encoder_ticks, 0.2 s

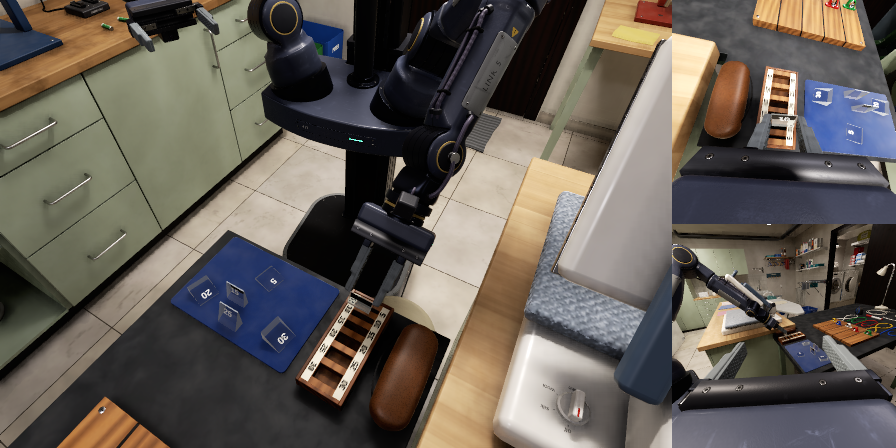R joints 35 -1 -2 126 70 81 43, 373 -207 290, 51 86 -7, 86 -51 1, 110. L joints 14 35 6 101 -70 2 47, 618 243 82, 68 -17 -71, -11 -99 12, 36. Torso joints 522. Camera 924 329 584, -61 -26 -75, -39 92 -1
2449,2041,2021,3486,2845,2974,2541,110,2202,2444,2118,3200,1255,2070,2587,36,522

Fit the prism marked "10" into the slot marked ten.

2449,2041,2021,3486,2845,2974,2541,110,2160,2457,2040,3200,1252,2016,2591,0,522
